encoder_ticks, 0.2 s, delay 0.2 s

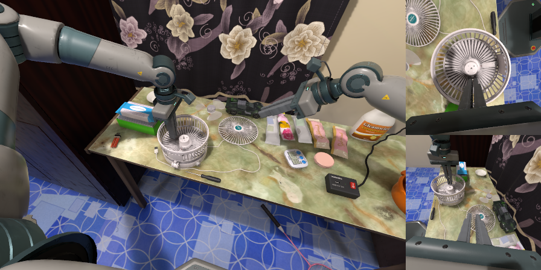R joints 78 40 -77 104 -87 54 -16, 647 -30 193, 18 68 -71, 97 -25 0, 12. L joints 106 47 -123 113 -88 67 -27, 552 274 83, 0 0 -100, -100 0 0, 4. Torso joints 611. Base. Head 17 48. Camera 131 24 614, 63 20 -75, 30 -95 0
2937,2500,1170,3229,1061,2657,1868,12,3254,2580,651,3333,1048,2805,1738,4,611,0,0,2048,2245,2596

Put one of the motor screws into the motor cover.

2937,2500,1170,3229,1061,2657,1868,12,3244,2574,651,3330,1040,2798,1744,6,611,0,0,2048,2245,2596
